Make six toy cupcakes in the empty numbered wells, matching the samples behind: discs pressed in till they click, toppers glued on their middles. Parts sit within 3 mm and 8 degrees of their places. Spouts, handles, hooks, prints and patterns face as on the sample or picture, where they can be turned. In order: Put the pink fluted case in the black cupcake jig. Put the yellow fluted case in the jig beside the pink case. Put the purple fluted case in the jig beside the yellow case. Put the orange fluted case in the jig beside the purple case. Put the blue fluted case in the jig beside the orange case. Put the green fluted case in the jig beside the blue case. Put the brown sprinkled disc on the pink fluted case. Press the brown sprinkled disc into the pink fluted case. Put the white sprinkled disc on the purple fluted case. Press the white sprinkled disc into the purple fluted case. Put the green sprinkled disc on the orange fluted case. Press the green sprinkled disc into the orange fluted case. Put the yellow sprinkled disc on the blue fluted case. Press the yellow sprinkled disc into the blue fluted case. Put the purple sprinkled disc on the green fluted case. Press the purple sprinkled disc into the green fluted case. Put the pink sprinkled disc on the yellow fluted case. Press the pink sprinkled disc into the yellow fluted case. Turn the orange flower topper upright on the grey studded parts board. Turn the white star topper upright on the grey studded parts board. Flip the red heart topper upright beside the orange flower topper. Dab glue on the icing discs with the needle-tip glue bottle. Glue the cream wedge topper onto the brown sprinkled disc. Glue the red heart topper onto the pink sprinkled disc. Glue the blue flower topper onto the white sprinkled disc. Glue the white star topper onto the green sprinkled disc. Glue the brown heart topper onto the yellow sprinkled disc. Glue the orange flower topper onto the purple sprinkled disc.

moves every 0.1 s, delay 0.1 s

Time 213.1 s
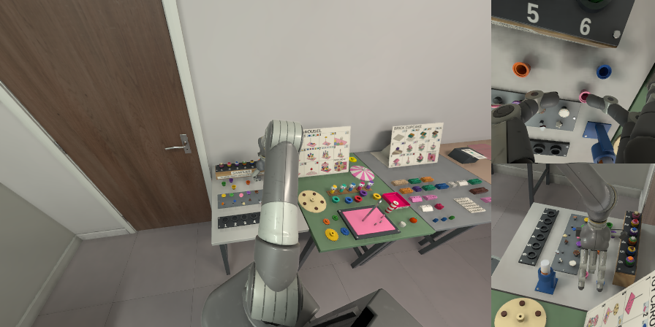C540 R531693434502600501592498539043t500465658i530625657m500532660r470625657e527566354

R516507494499488502500
R510510496499493501500
R505507498500497500500
R501502500
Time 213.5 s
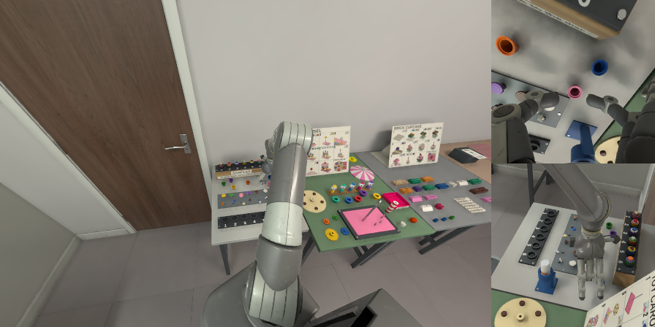C540 R535697432500600500588500548043t500465658i530625657m500532660r470625657e532567353

R500500500500500500500
hold
R500501500t500506500m500496500
R503506499t500507500m500495500
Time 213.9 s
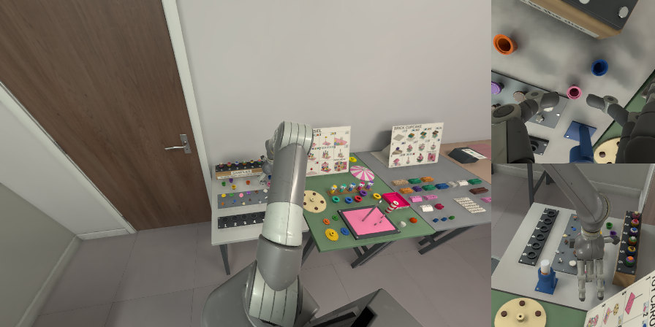C540 R535697433500600500588500548040t500467658i530625657m500530660r470625657e532567354

R505512499m500495500
R504513500499499500500t500504500m500495500
R501509500t500503500m500495500
R500504500500500500500m500495500
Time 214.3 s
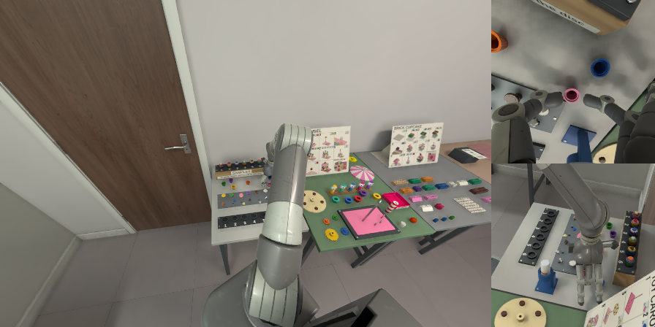C540 R536702432500600499587500549030t500472658i530625657m500525660r470625657e533570356

Rt500503499m500495500
Rt500503499m500495500
Rt500504499m500495500
Rt500499500m500499500
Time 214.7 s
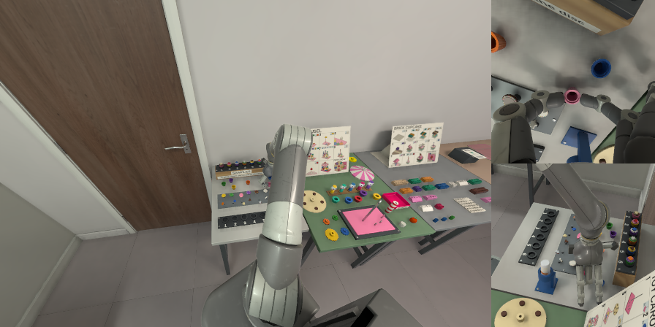C540 R536702432500600499587500549023t500474658i530625657m500521660r470625657e533570356

Rt500499500i500496503m500499499r500496503
Ri500494505r500494505
Rt500502499m500498499
R500499500i500496504r500496504
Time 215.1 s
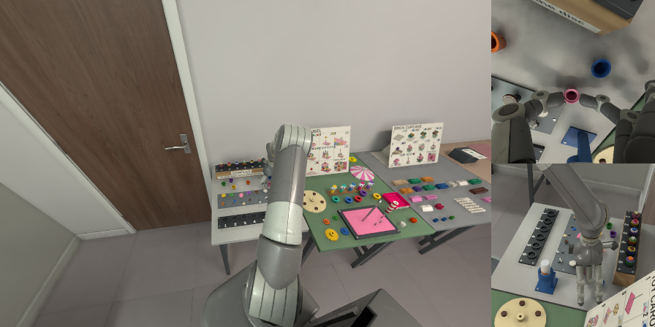C540 R536702432500600499587500549023t500474658i530620661m500520660r470620661e533570356

R500494500i500496503r500496503
R498487498
R492479492t500501500m500498500e499483488
R483474484500499500500
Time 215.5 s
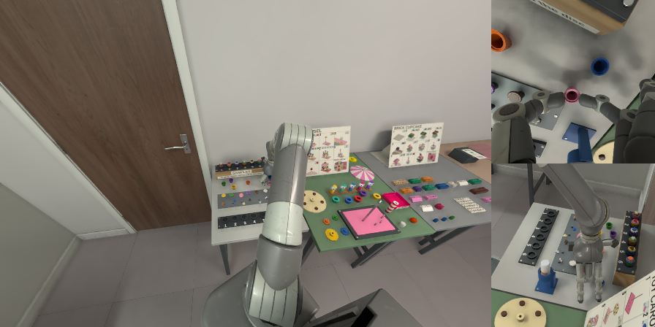C540 R535697431500600500587500549021t500475658i530616664m500519660r470616664e532566353

R474481475500498500500
R466491468500497500500t500502500m500498499
R463498465500497500500i500500501r500500501
R463499464500497500500
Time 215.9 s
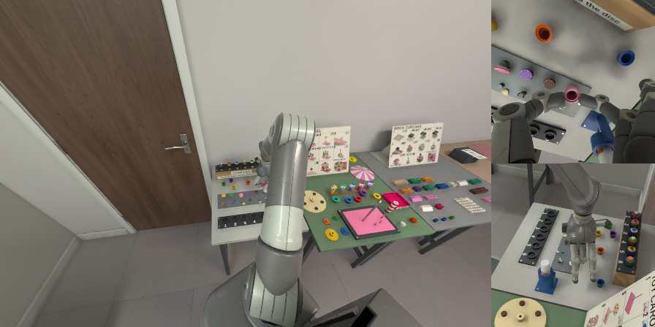C540 R521691418500600501585499552021t500475658i530616664m500519660r470616664e526555345

R462500464499497500500m500497499
R462500464499497500500i500502498r500502498e486485485
R463500464
R463500464500498501500
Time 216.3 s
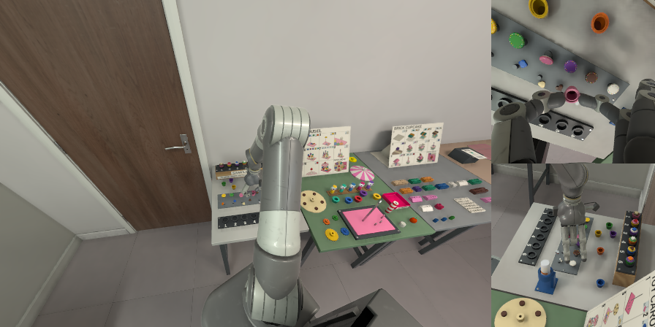C540 R505691402501600500583499555020t500475658i530616665m500519660r470616665e519548337

R462500465500497501500
R462500465499497500500
R463500464499497500500
R463500464499497500500
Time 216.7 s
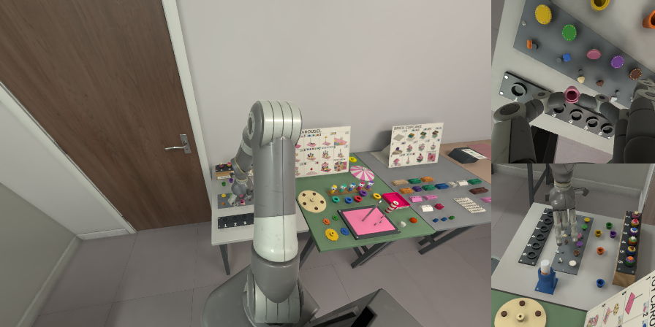C540 R488691386500600501581499559020t500475658i530614666m500519660r470614666e510543331

R463500464500497500500
R463503465500497501500
R470511471e486501499
R478518479499498500500e487507508
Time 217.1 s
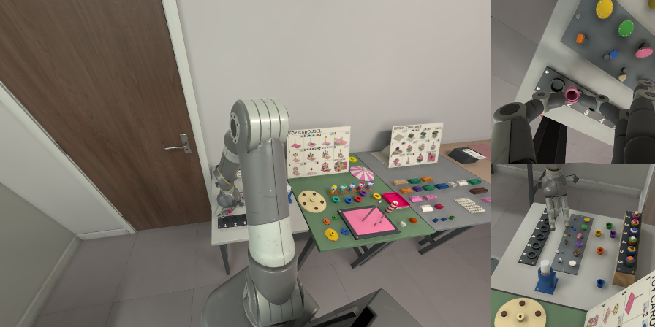C540 R473693371500600501579499562020t500475658i530614666m500519660r470614666e502541326

R488519489
R496514497
R500507499
hold
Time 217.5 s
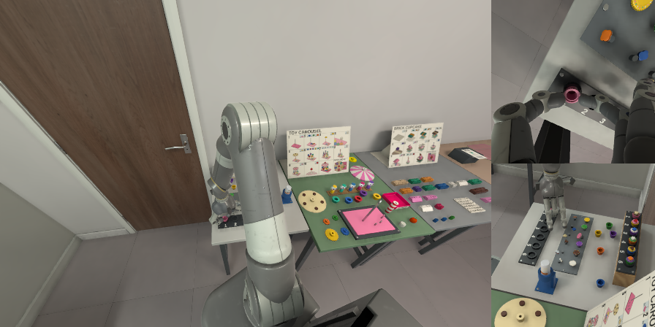C540 R470699368500600500578500563020t500475658i530614666m500519660r470614666e499544330

hold
R500501500t500501500i500503498m500499500r500503498
Rt500499500i500501500m500499500r500501500
R500500501t500498500m500502500
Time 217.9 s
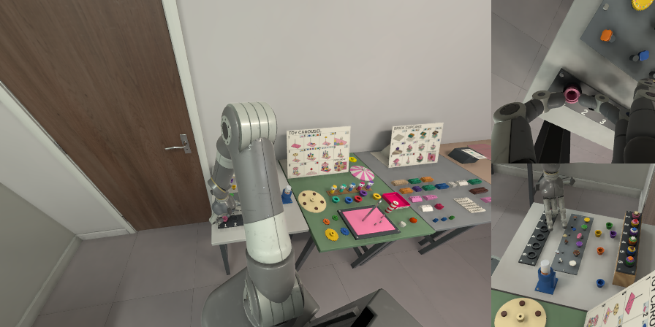C540 R470699368500600500578500563020t500475658i530616665m500519660r470616665e499544330

R500498501t500497500m500503500
R500492502t500496500m500506500
R501485507501501500500t500490501i500505496m500512500r500505496
R504485523501502499500t500492500i500507494m500511500r500507494
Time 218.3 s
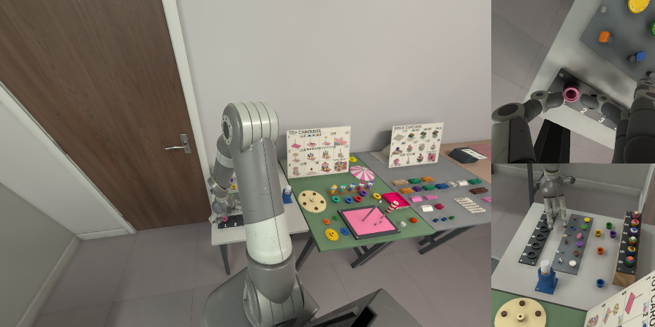C540 R470695371500600501578499562035t500469659i530616665m500527660r470616665e500542328

R506490538501503499500i500509493r500509493
R507496547501504499500t500498499i500505496r500505496
R507499549501504498500i500505496r500505496
R507500549501505498500i500504497r500504497
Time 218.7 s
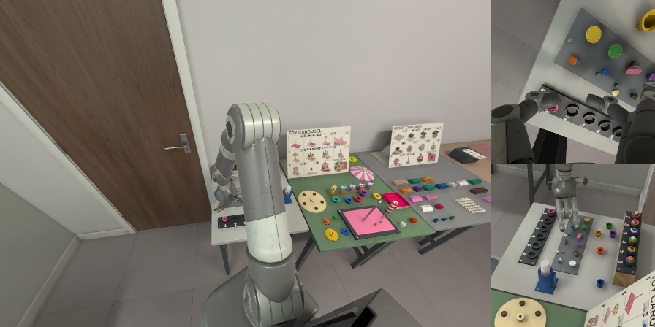C540 R473693389502600502581497558044t500465658i530622660m500532660r470622660e501546334

R507500549501505498500
R508500550502504498500
R507500549502504498500e500520522
R506501548502504498500e500522522
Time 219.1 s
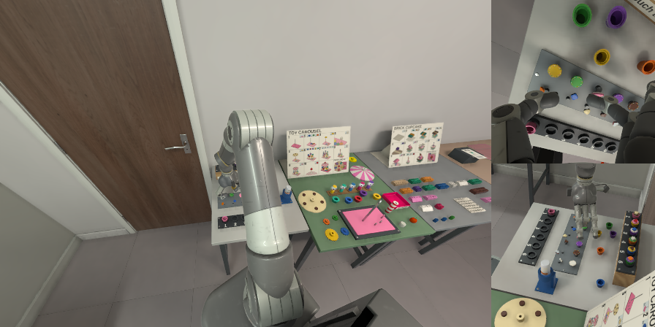C540 R476693413506600503585493552044t500465658i530624657m500532660r470624657e500555344

R507503545502504498500
R505507531
R502510517501501499500
R501507507
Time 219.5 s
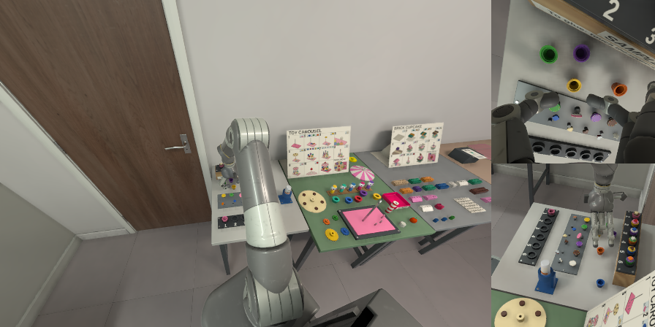C540 R478696425508600503587492549044t500465658i530624657m500532660r470624657e499563351

hold
hold
hold
R500506501501500501500t500506500m500496500
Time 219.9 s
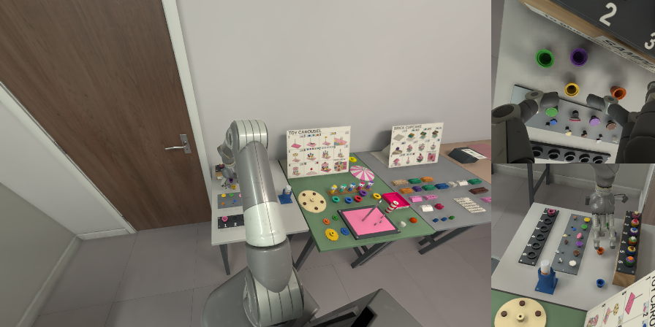C540 R478697425508600504587491548044t500465658i530624657m500532660r470624657e499564352

R500512502t500507500m500495500
R500512501m500495500
R500508501t500504500m500495500
R500504500t500503500m500495500
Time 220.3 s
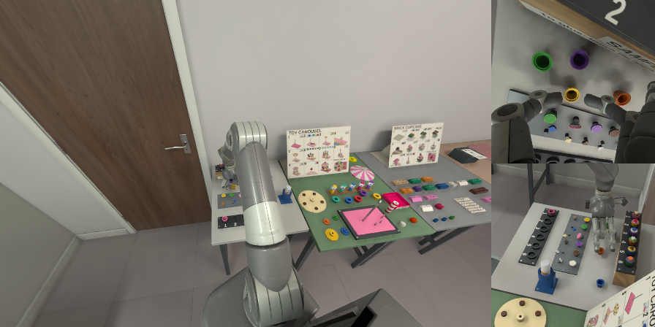C540 R478701426507600505587492548032t500472658i530624657m500527660r470624657e499566353

Rm500495500
Rt500503500m500495500
Rt500503500m500495500
Rt500503500m500495500
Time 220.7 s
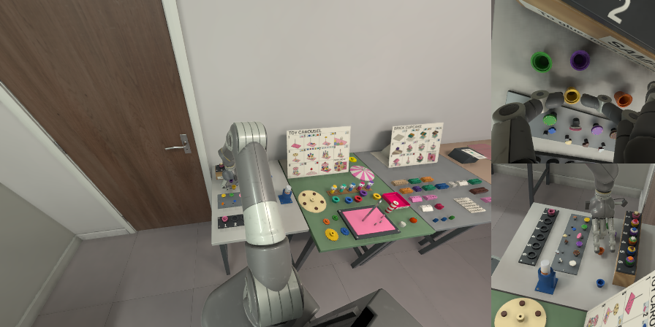C540 R478702426507600505587491548022t500475658i530624657m500520660r470624657e499566354

Rt500504500m500495500
Rt500499500m500499500
Rt500500499i500498502m500498499r500498502
R500499500i500495504m500498498r500495504
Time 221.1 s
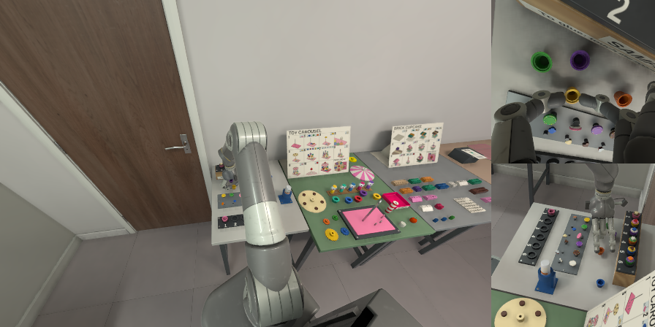C540 R478701426507600505587491548021t500475658i530624657m500519661r470624657e499566354

R500494499t500502499i500494505m500497499r500494505
R500488498i500495504r500495504
R501480489500499500500i500496503r500496503
R502476478500496500500
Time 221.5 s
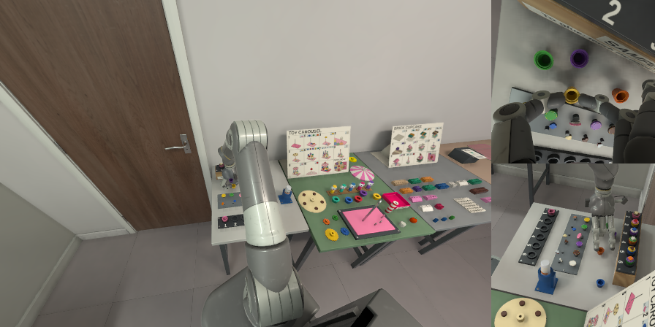C540 R478696424507600505587492549020t500475658i530618662m500519660r470618662e499562350

R503481465499494500500
R504491455499492501500i500498501r500498501
R504498451499491501500e511476476
R504499450498491501500
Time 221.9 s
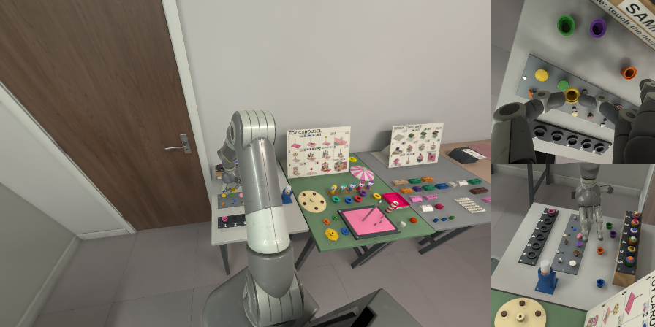C540 R480691403505600505580493560020t500475658i530615664m500519660r470615664e503550340

R504500449498491501500
R504500450498491500500
R503501450498491500500
R503504452498492501500
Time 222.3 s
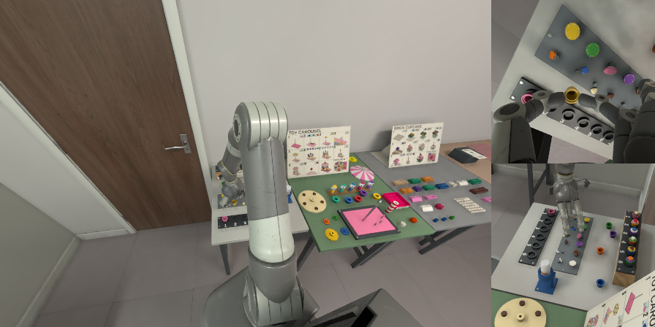C540 R482691383504600504571494570020t500475658i530615664m500519660r470615664e505542329

R504511460499493501500
R503517471499495500500
R501518485
R500514496
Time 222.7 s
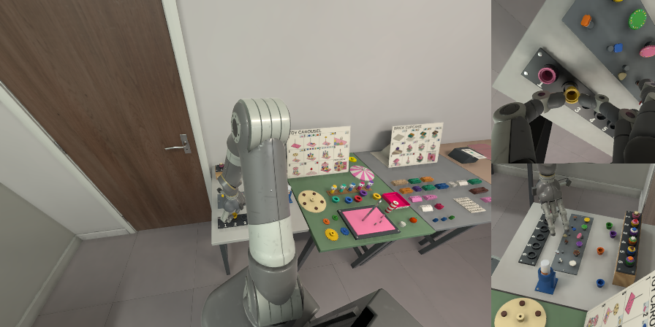C540 R483697370503600504566495575020t500475658i530615664m500519660r470615664e504541327

R500508499
hold
hold
R500501501t500501500m500499499
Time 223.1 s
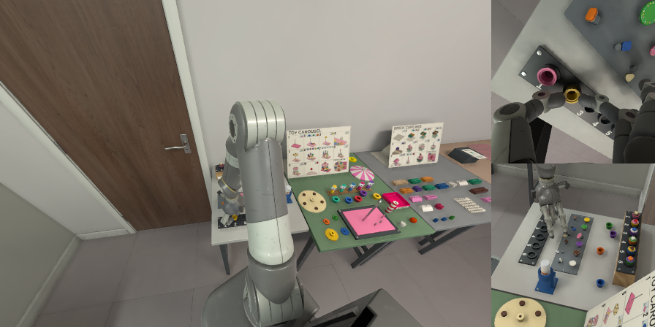C540 R483699370503600503566495575020t500475658i530615664m500519660r470615664e503542329

Rt500500499m500499500
R500500500t500498500m500502500
R500497500t500497500m500503500
R500489502500499500500t500495500m500505500
